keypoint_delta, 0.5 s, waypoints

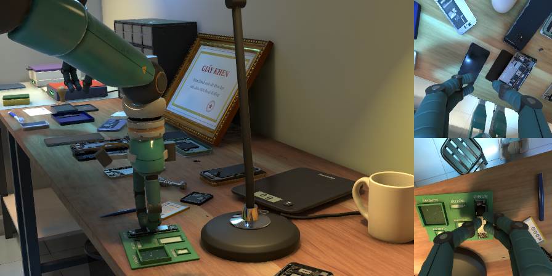R -103 367 892, 0 100 0, -27 0 96, 1, tips 0 -10 144, 12 8 146, -12 8 145. L -346 235 1519, 0 100 0, 73 0 -69, 32, tips 0 25 145, 12 -24 146, -12 -24 147. Base. Camera 391, -1 25 97, 100 2 0

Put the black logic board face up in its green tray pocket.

R500502500499500504501500495t500503499i500499500m500499500 L500500500503500497497500503t500500500i500500500m500500500 B500500500
